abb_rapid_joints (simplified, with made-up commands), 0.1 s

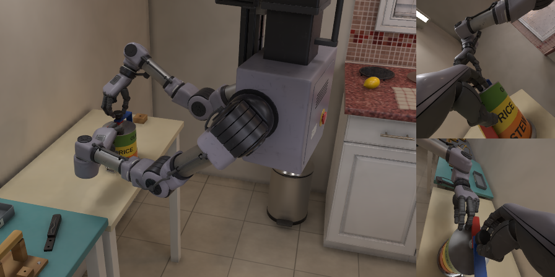R joints 54 1 69 33 -101 -51, 665 -184 212, 0 -1 -100, 46 89 -1, 29, tips 14 25 124, 22 68 125, 5 68 124, -11 40 63, -27 38 57. L joints 40 -13 53 79 -69 -87, 625 -116 132, 18 -78 -60, -14 58 -80, 61, tips 14 -9 125, 24 -85 126, 5 -84 125, -11 -40 66, -27 -37 60. Torso joints 555. Base. Camera -269 1056 932, 37 -80 -48, -90 -43 2
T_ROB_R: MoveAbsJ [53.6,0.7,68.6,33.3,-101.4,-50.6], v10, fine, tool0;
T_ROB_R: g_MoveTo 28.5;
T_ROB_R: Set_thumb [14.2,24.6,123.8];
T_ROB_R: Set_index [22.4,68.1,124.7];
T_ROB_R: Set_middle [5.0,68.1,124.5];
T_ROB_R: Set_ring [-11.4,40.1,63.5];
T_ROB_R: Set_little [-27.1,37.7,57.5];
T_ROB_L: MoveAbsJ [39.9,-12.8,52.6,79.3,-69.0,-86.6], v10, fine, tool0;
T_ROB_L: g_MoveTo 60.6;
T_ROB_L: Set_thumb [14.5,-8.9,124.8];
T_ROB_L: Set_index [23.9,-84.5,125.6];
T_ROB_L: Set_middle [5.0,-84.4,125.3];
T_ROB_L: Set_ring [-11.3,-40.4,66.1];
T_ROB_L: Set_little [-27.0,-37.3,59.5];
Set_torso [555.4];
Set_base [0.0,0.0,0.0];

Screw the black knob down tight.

T_ROB_R: MoveAbsJ [46.2,-3.7,80.7,16.8,-94.8,-26.7], v800, fine, tool0;
T_ROB_R: g_MoveTo 13.2;
T_ROB_R: Set_thumb [19.2,58.6,110.8];
T_ROB_R: Set_index [21.4,51.1,119.7];
T_ROB_R: Set_middle [5.0,52.1,118.5];
T_ROB_R: Set_ring [-11.4,40.1,60.5];
T_ROB_R: Set_little [-27.1,37.7,56.2];
T_ROB_L: MoveAbsJ [39.7,-12.9,52.8,78.8,-69.0,-86.3], v30, fine, tool0;
T_ROB_L: g_MoveTo 57.3;
T_ROB_L: Set_thumb [14.6,-9.0,124.8];
T_ROB_L: Set_index [23.9,-84.1,125.6];
T_ROB_L: Set_middle [5.0,-78.7,124.9];
T_ROB_L: Set_ring [-11.5,-40.5,65.3];
T_ROB_L: Set_little [-27.1,-37.3,59.3];
Set_base [0.1,-0.1,0.0];
